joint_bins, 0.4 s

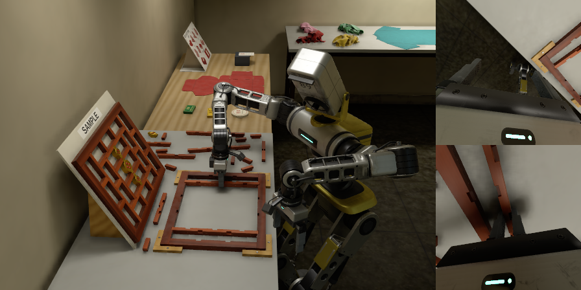R joints 103 54 -111 121 -89 77 -84, 369 -201 22, 0 1 -100, 49 87 0, 16. L joints -26 125 29 101 121 -83 26, 412 351 179, 0 0 -100, 0 -100 0, 110. Torso joints 346. Base. Camera 1000 1195 1028, -36 -80 -48, -91 42 -2

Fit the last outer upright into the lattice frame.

125 128 127 128 124 125 129 0 128 128 128 128 128 128 128 255 128 128 128 128
